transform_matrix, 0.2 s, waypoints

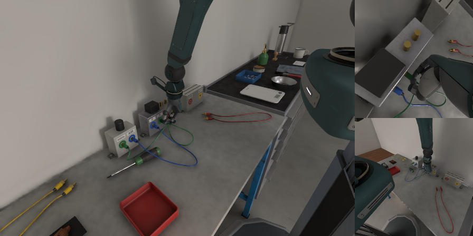R 571 -65 44, 25 56 -79, -22 -76 -61, 0, tips 17 40 107, 19 54 109, 6 45 63. Base. Camera 248 514 504, 35 -76 -54, -91 -41 -2
matrix: 0.944 -0.221 0.246 0.571 -0.325 -0.763 0.559 -0.065 0.064 -0.608 -0.792 0.044; gripper: 0.000; thumb: 0.017 0.040 0.107; index: 0.019 0.054 0.109; middle: 0.006 0.045 0.063
base: 0.000 0.000 0.000

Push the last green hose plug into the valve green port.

matrix: 0.944 -0.212 0.252 0.570 -0.321 -0.765 0.559 -0.066 0.074 -0.608 -0.790 0.043; thumb: 0.023 0.067 0.083; index: 0.026 0.026 0.084
